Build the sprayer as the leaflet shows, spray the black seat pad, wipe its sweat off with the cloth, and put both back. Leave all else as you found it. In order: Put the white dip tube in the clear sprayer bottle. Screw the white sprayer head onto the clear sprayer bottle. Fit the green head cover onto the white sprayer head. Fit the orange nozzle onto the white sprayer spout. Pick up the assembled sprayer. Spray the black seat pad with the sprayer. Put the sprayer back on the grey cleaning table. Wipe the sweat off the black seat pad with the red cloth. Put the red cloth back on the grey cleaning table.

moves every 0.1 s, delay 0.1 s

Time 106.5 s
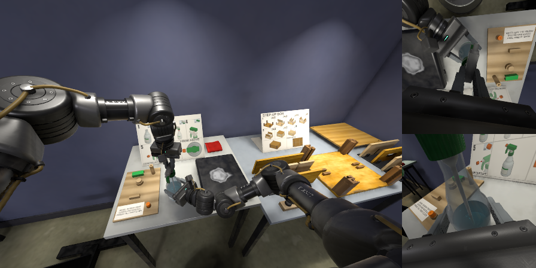C536 R463655353424532557560500580073e574608330 L467620350500600499401500512017e424532311

R500500500 L500504500500502500500
L499503499500513500500
L499503500500527500500
L499502500500540500500
L499502500500548500500
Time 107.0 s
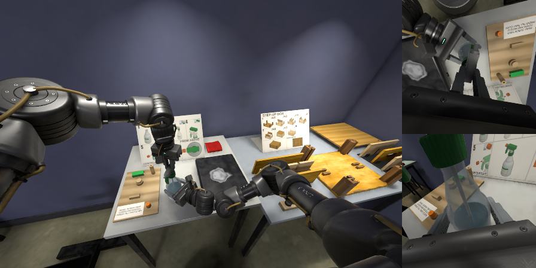C536 R463655353425532557560500580073e574609330 L467621350500600499407500537017e425531310

L500502500500552500500
L500503500500553500500
L500503499500553500500
L499502500500552500500
L499502500500553500500
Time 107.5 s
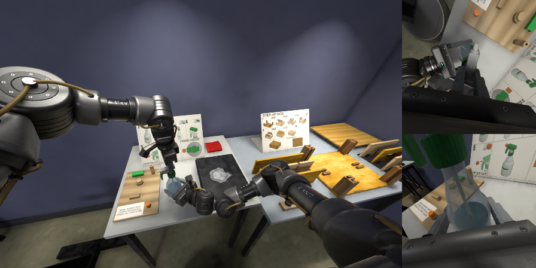C536 R463655353425532557560500580073e574609330 L467621350500600500473500596017e427526309

L499503500500553500500
L499503500500552500500
L499502500500553500500
L499502500500552500500
L499502500499552500500
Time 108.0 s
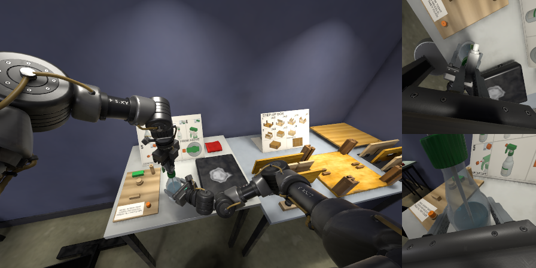C536 R463655353425532557561500580073e574609330 L467621350500600500562500579017e430521307

L499502500499553500500
L500502500500553500500
L500502500500553500500
L500502500500553500500
R500500499500500499500 L500502500500553500500
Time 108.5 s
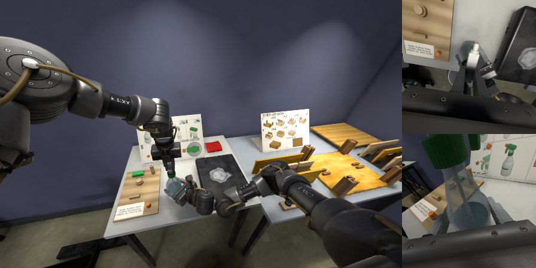C536 R463655353424532557561501580073e574609330 L467621350500600500600500497017e435517305

L500502500500552500500
L500502500500553500500
L500501500500554501500
L500501500500552501500
L500501500500552500500
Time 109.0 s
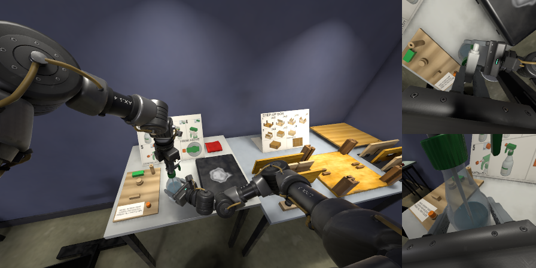C536 R464655353425532557561501579073e574609330 L467621350500600500556500417017e440513303

L500501500500550500500
L500501500500533501500
L500501500500513501500
hold
hold
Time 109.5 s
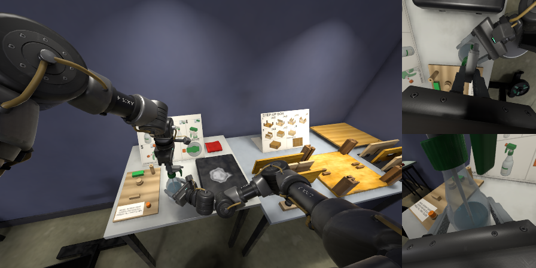C536 R464655353425532557561501579073e574609330 L467621350500600500502500400017e442512302

L500501500500500500529e496504502
L500499500500499500500e493504503
L500494500500492501500e491502502
R500500500 L500488500500483501500e487501501
L500486500500470500500e479507504
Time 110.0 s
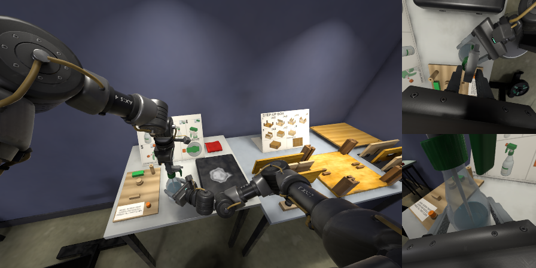C536 R464655353425533557560500580073e574609330 L467620350500600500509500400042e438513303

L500487500500458500500e475514507
L499492500500448500500e479517508
L499496500500442500500e486515506
L500499500500441500500
L500500500499441500500
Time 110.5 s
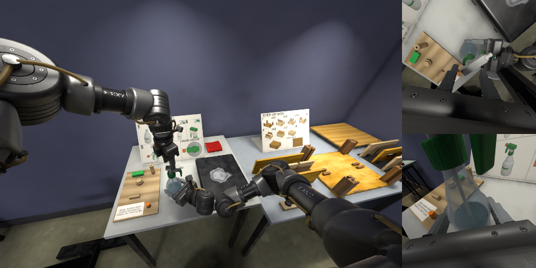C536 R464655353425533557560500580073e574608330 L467615350500600500581500441046e428520306

L500500500499440500500
L500500500500440501500
L500501499500439501500e497508503
L500500500500440500500
L500501500500439500500
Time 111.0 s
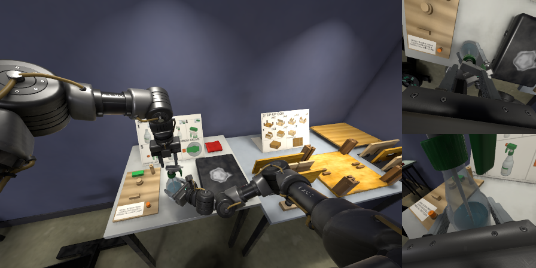C536 R464655353425533557560500580073e574608330 L467615350500600500590500544046e425526308

L500504500500441501500e500508503
L500511499500444501500e500509503
L501514500500452500500e499510503
L500514500500464500500e499508502
L499509500500475500487e500503501
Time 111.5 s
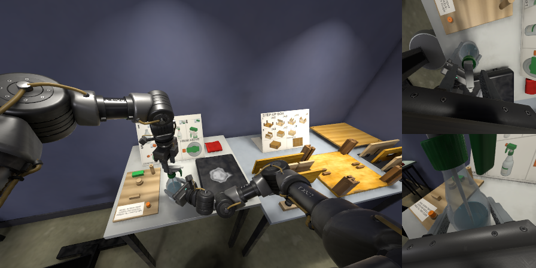C536 R464655353425533557561500580073e574608330 L467619350500600500515500599046e424531310

L500504499500487500500
hold
hold
L500500500500501500467
hold
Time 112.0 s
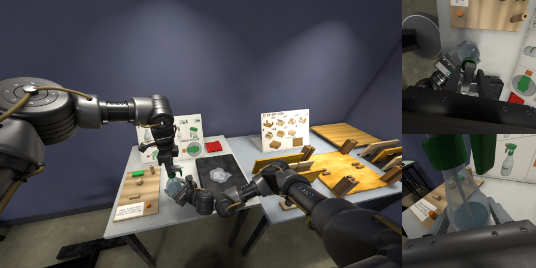C536 R464655353425533557561500580073e574608330 L467621350500600500498500600026e424532310

hold
hold
hold
hold
L500501500500507500500
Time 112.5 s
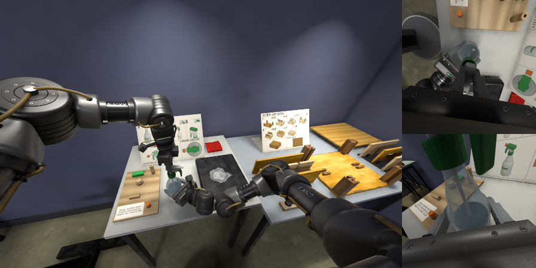C536 R464655353425533557561500580073e574609330 L467621350500600500498500600017e424532310

L500502500500520500500
L500502500500534500500
L500503500500545500500
L500503500500551500500
L500502500500552500500
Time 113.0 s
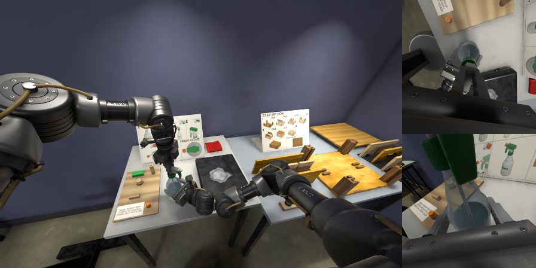C536 R464655353425533557561500580073e574609330 L467621350500600500548500588017e426528310

L500503500500553500500
L500503500500553500500
L499502500500553500500
L499502500500552500500
L499502500500552500500
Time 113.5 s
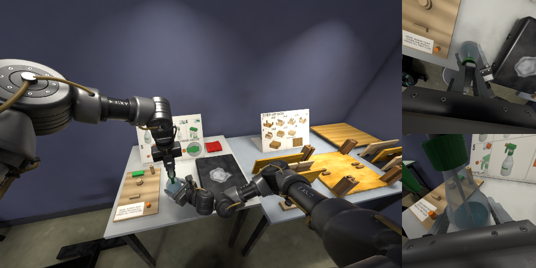C536 R463655353425533557561500579073e574609330 L467621350500600500599500513017e429523308

L499502500500553500500
L499502500500553500500
L499502500500553500500
L500502500500552501500
L500502500500553501500
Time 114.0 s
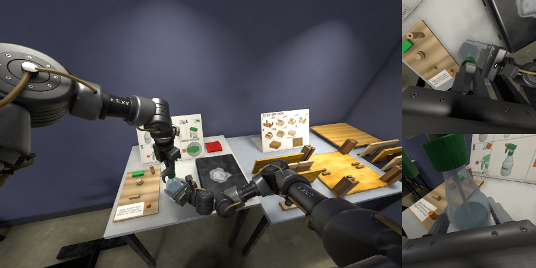C536 R463655353425533557561500579073e574609330 L467621350501600500569500427017e433518306

L499502500500553500500
L499502500500548500500
L499502500500530500500
L499502500
hold
